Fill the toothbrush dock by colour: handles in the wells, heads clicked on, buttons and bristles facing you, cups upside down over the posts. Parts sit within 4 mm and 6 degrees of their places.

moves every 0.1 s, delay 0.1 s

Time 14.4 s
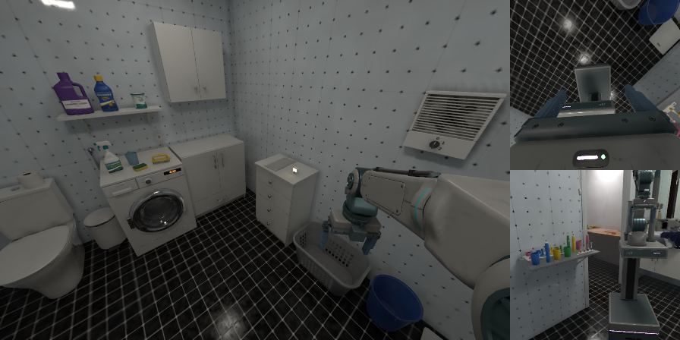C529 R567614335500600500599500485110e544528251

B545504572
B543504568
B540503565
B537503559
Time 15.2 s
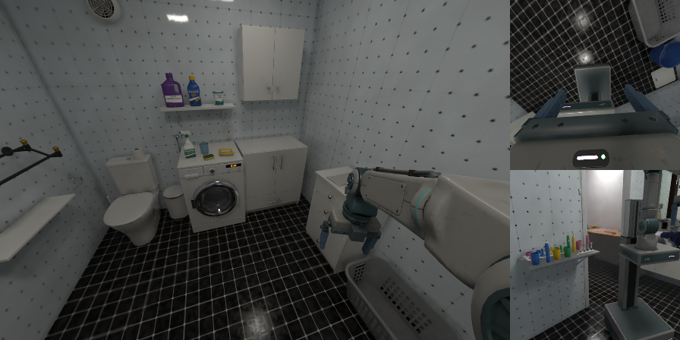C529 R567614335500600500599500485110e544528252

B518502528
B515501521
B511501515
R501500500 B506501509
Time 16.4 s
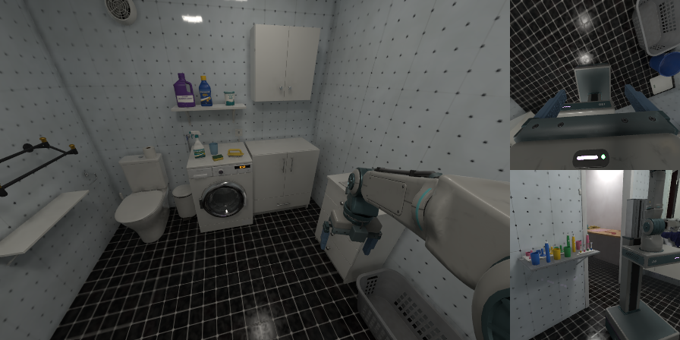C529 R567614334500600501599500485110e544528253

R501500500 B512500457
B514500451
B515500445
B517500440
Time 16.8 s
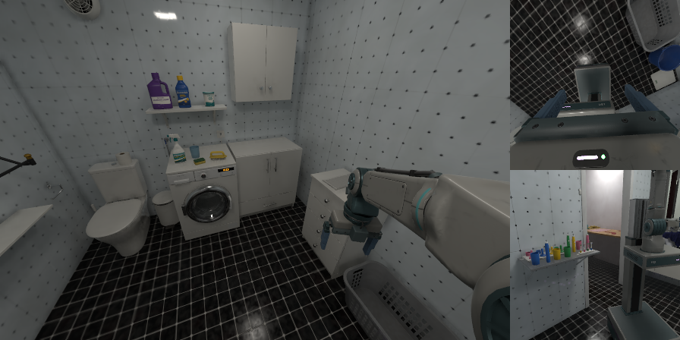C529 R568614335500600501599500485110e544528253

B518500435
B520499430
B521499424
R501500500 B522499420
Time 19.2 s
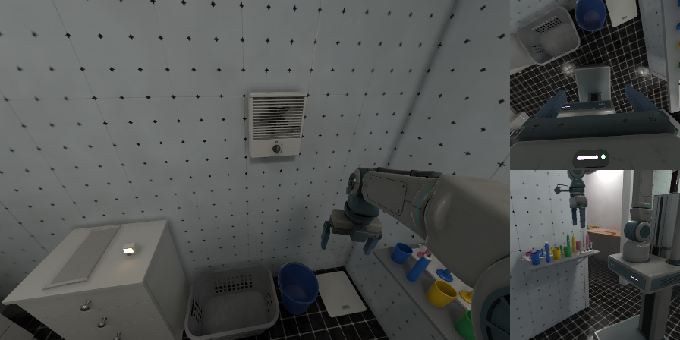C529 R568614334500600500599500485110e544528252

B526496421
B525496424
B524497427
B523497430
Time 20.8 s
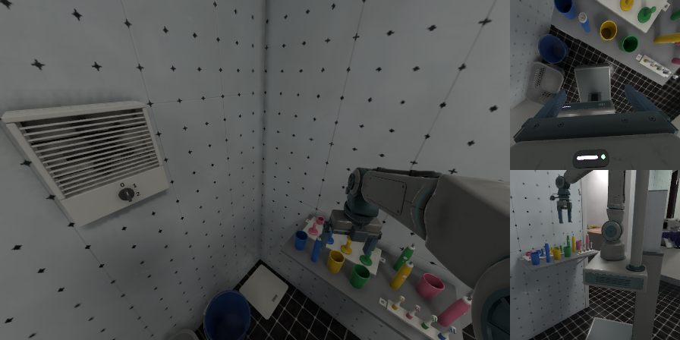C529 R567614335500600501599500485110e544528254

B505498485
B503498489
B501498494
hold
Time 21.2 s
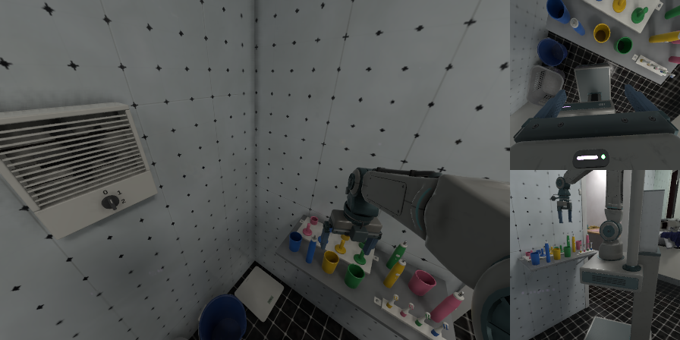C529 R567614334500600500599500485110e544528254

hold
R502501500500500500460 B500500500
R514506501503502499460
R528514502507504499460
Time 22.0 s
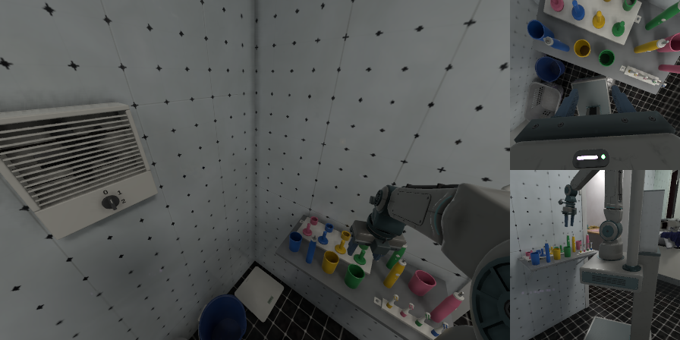C529 R588624336504599517597500476062e546528256

R568531504516508495500
R567530503515509495500
R564527503514508494500
R557524502512507494500
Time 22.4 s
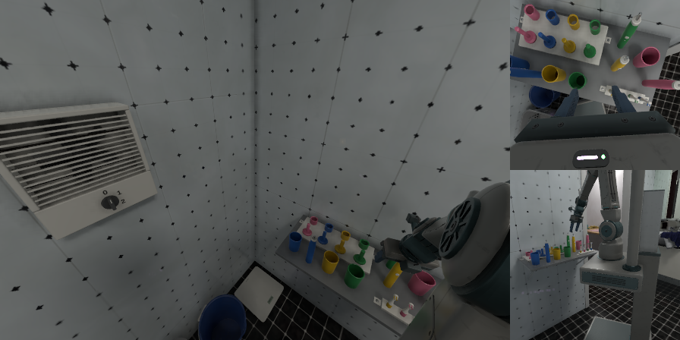C529 R615636337512593536594501465062e552529268

R543518501509506495500
R528512501506504497500
R513505501504502498500
hold
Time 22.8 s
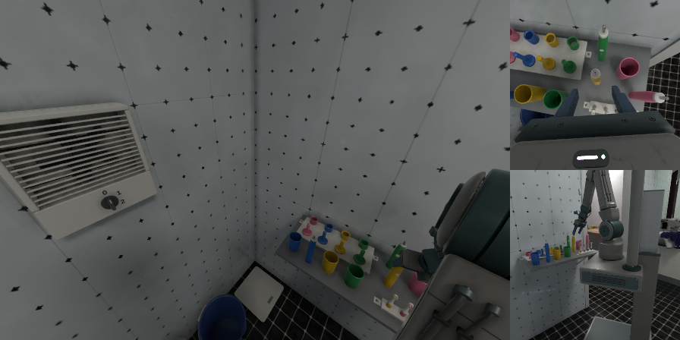C529 R631643337520587545591500459062e562532278

hold
hold
hold
R500500500
R502507504500498500500
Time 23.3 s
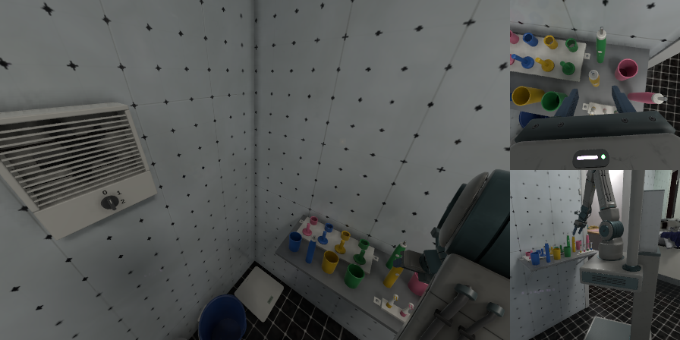C529 R631643337521586546591500458062e563532278

R505519510500496500500
R508531517500495500500
R509539520500496500500
R508536519500497500500
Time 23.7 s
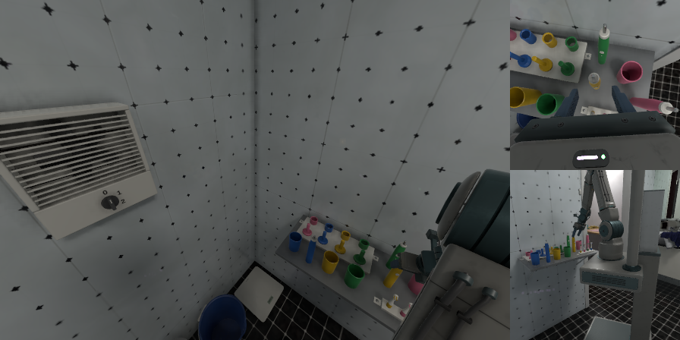C529 R632650341519587546593500463062e569535284

R506528514
R504517510
R502512506
R501507505500500500460
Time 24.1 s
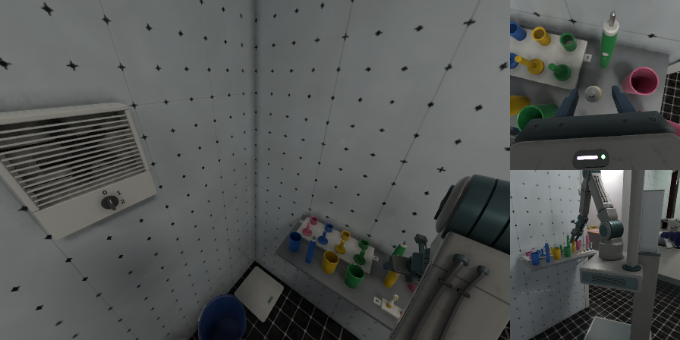C529 R635662347517587547594500465062e579541292

R501503502500500500460
R500500500500500500471
hold
hold
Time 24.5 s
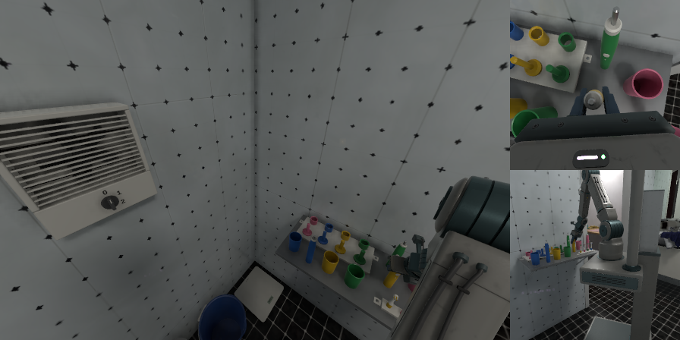C529 R635664349517587547594500465027e580542293

hold
R500492502
R500479506500501500500
R499472521500503500500
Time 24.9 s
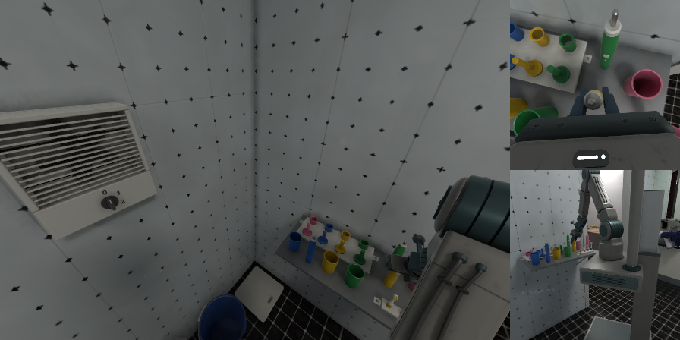C529 R635662349517587547594500465027e579542293

R497475543500507500500
R493480561500510500500
R487483568500511499500
R479483566500512499500
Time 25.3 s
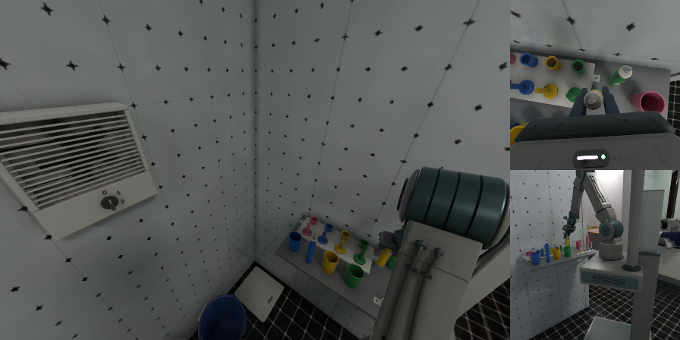C529 R633652367522587544590500456027e570542299

R472484563501512500500e451517542
R467486558501512500500e450519538
R466490551500510500500e454520532
R475498538500507500500e468520525
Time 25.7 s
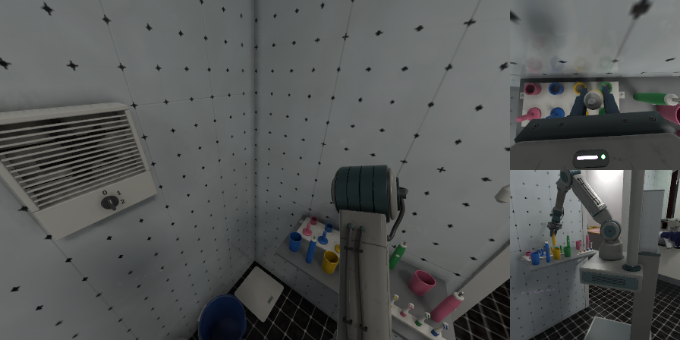C529 R622646392529587541582500442027e552548316

R489508525501504500500e486517519
R499511513501502500500e498511512
R501506505e502505505
Re501501501
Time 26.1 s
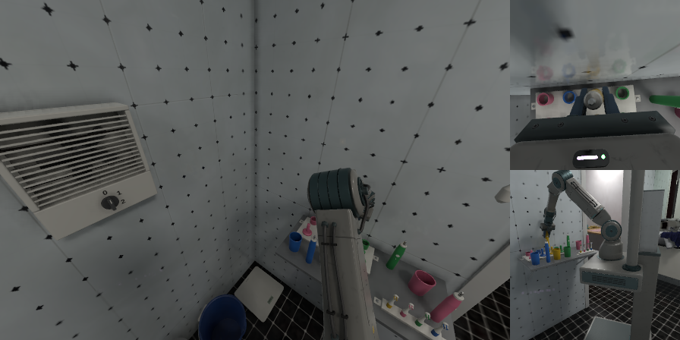C529 R617649401531587539578500438027e543555324

hold
hold
R500505501500501500500
R499509502501501500500
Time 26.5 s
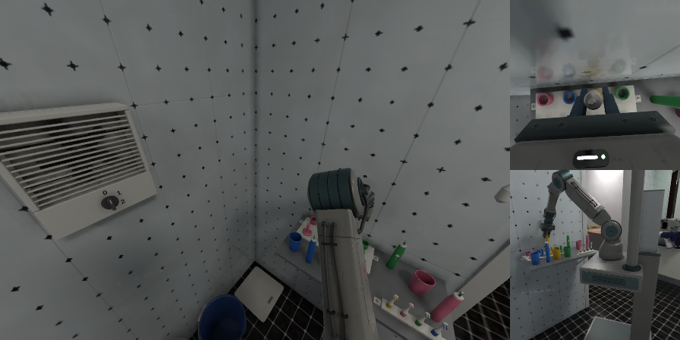C529 R617649401531587539578500438027e544555324

R499511503
R500511501
R501513499
R500516499
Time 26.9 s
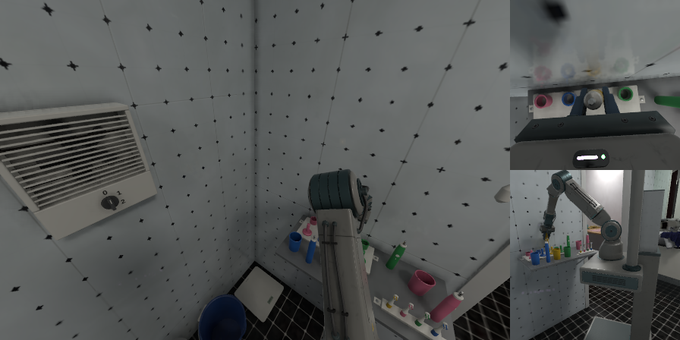C529 R617654402531586540578501437027e545557326

R500517500
R500516500
R500509500
hold
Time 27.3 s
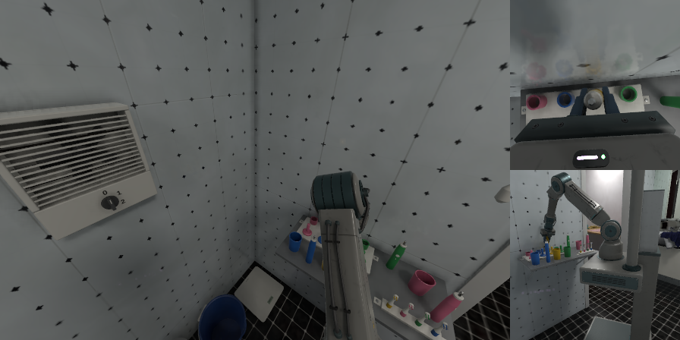C529 R617660402531586540578501437027e547559328

hold
hold
R500501500500500500519
hold
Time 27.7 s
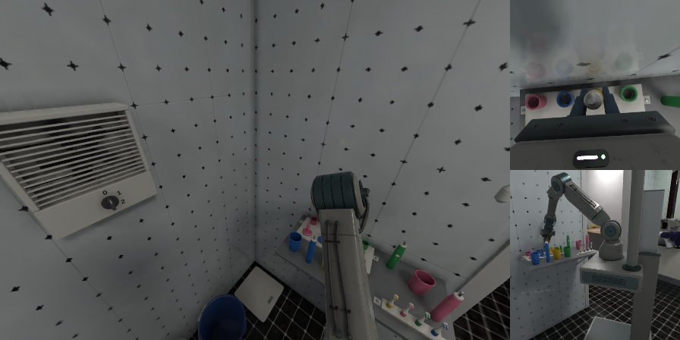C529 R617660402531586540578501437027e547559328

hold
hold
R500498499
R496488495
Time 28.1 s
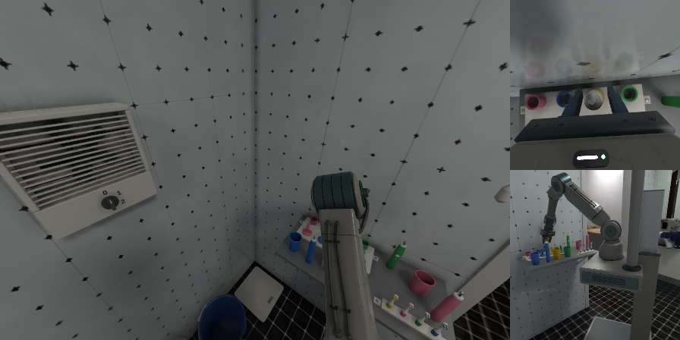C529 R617661402531586540578501437046e547559328

R492476489
R486463481
R484460472500500500517
R489470458
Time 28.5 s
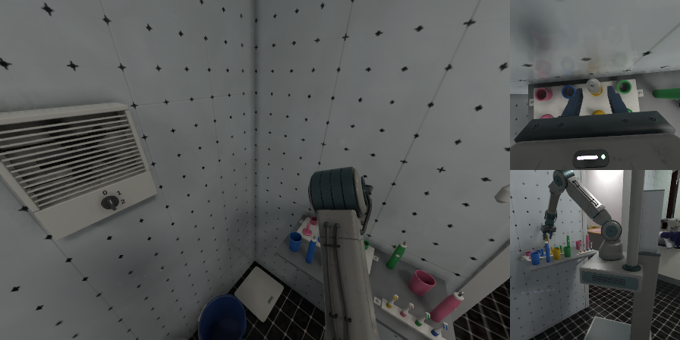C529 R613650397531586540578501437046e543554322

R498486446499499500500
R517496442
R532498445499499500500
R545499451e533489477
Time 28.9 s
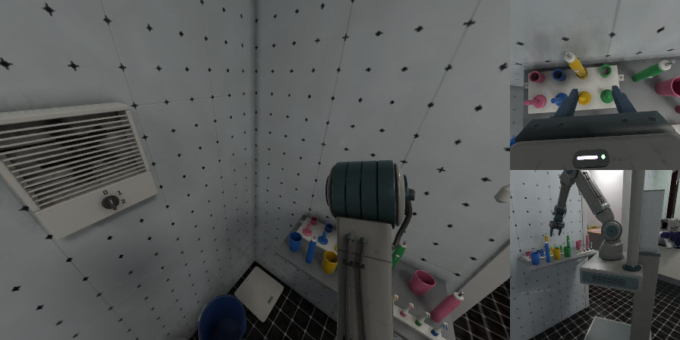C529 R616644376531586540578500438063e544541306

R551499458499499501500e533496485
R551499468
R547499477
R535500485
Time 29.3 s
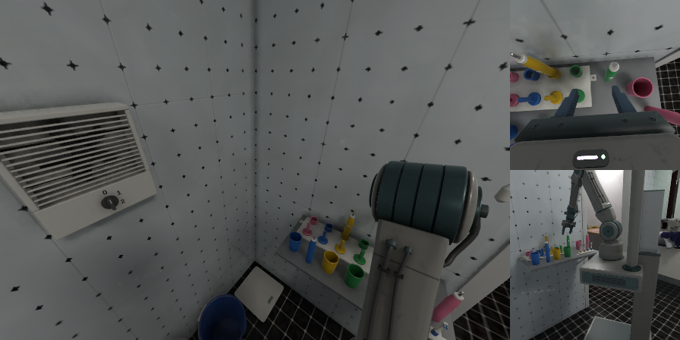C529 R635643360530587540579500439063e557538299

R523500492
R512499497
hold
hold
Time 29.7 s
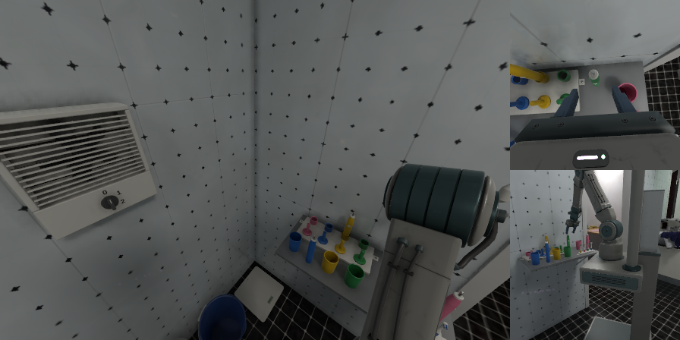C529 R644643357530587539579500439063e564540299

hold
hold
R504513506500501499500
R508526512500502499500
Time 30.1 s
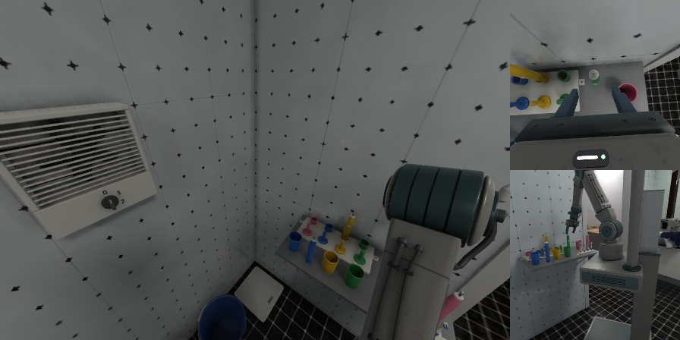C529 R644643357530587539579500439063e564540299

R513537517500502500500
R514538518500502500500
R512531514
R507522511
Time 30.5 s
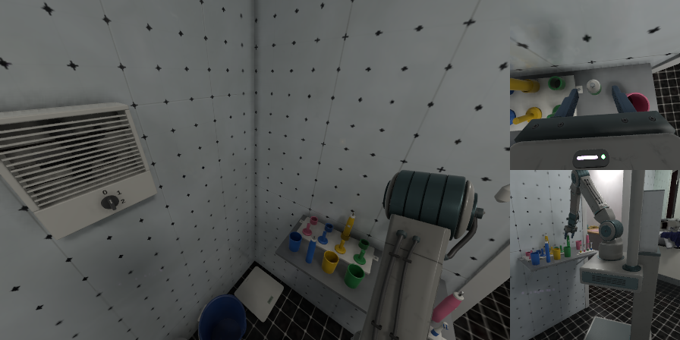C529 R649658364532587538577500437063e572547307

R505513506
R503510504501500500460
R502505502500500500460
R501501501500500500461
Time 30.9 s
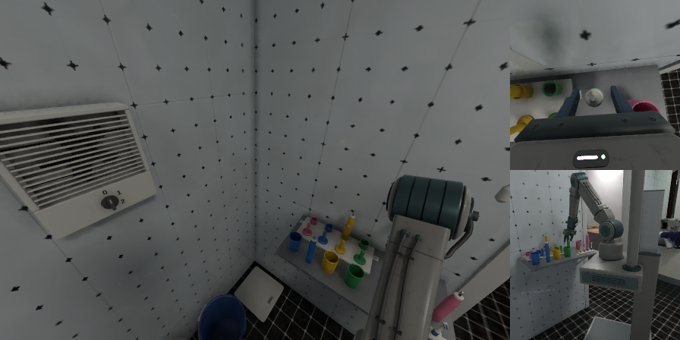C529 R651663366532587539577500436042e577551311

hold
R500497500
R498486502
R492473508
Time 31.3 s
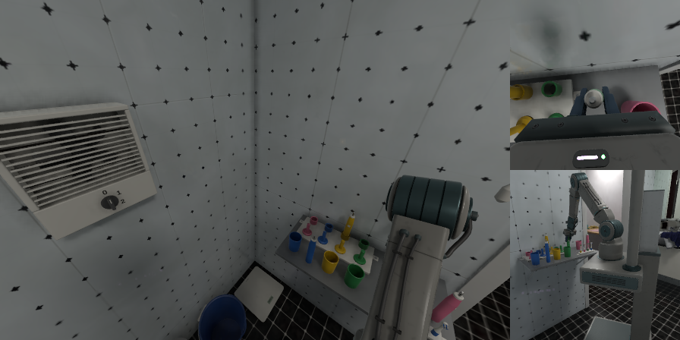C529 R651663366532587538577500436027e577552311

R478465522e462491508
R464466536500499500500e454495513
R459473544
R464481542500499500500
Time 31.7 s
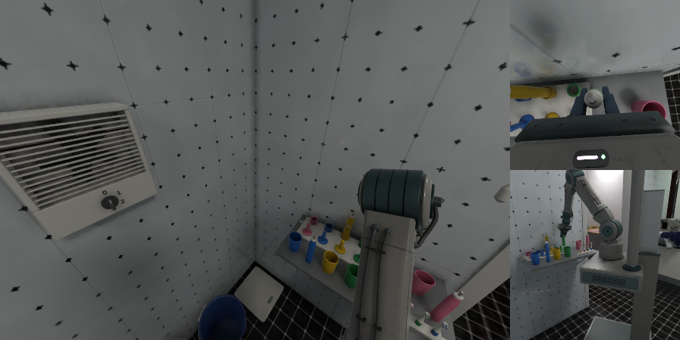C529 R641650377531587539578500437027e564549313

R479494532
R491505521
R499508510
hold
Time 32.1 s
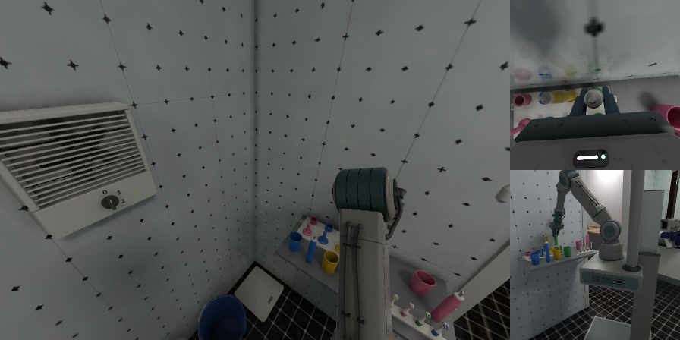C529 R633648388531587539578500438027e555551319

hold
hold
R500505501500499500500
R501509501
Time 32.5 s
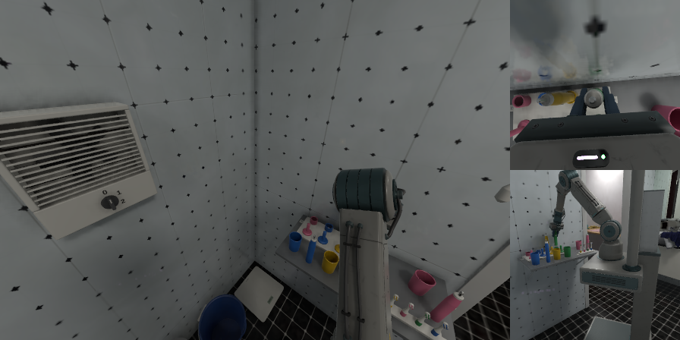C529 R633649389531587539578500438027e555552320

R501511501500499499500
R501511500
R500513500
R500516500
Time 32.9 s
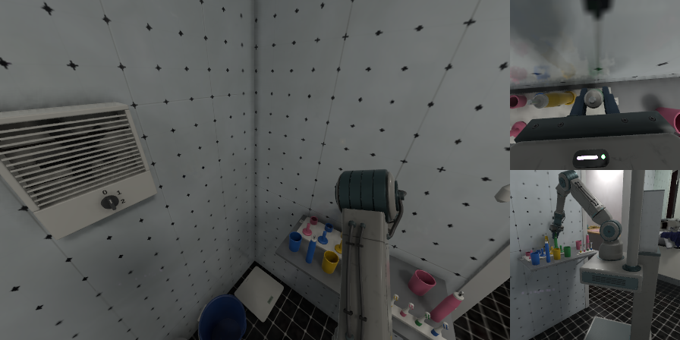C529 R633653389531586539579499439027e557553321

R499517500
R500515499
R500509499
hold
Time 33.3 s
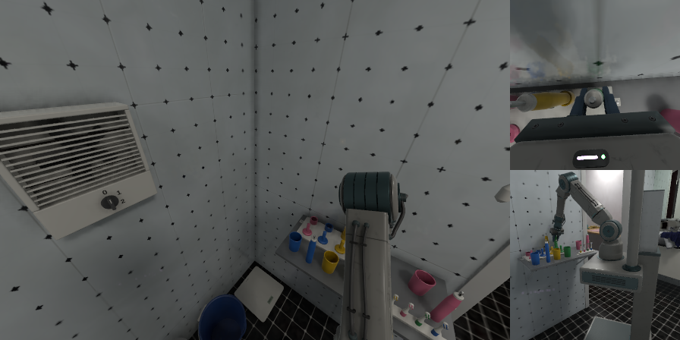C529 R633660389531586539579499439027e560555322

hold
R499501500500500501519
hold
hold
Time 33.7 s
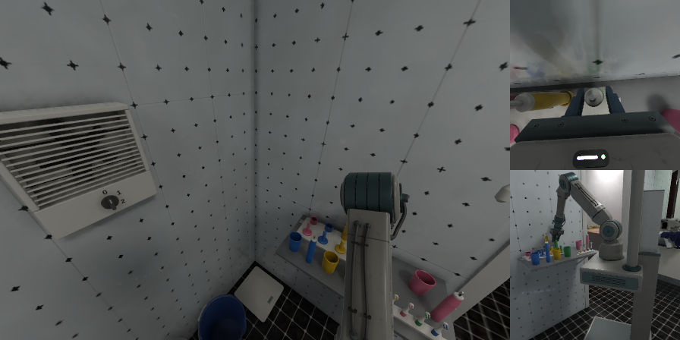C529 R633660389531586540579500439046e561555322

hold
R500498499
R496489495
R492476489
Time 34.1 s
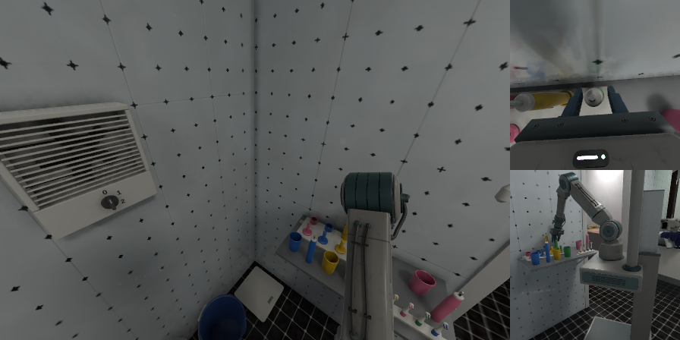C529 R633660389531587540579500439046e561555322

R487463481500498500500
R485460472500494500516e484470466
R490472460499483500500
R496486451499471500500
